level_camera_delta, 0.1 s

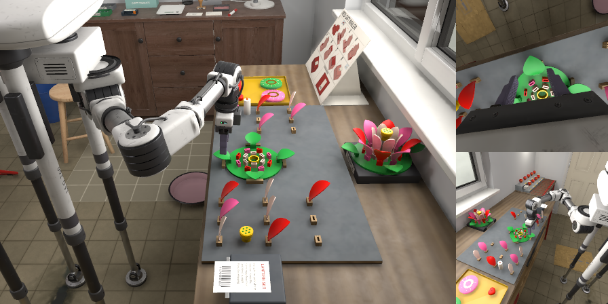R -31 641 962, -7 100 -1, 8 1 100, 59. Base. Camera 733, -2 57 82, 100 3 0

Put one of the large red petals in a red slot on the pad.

R512472469500534499500 B500500500
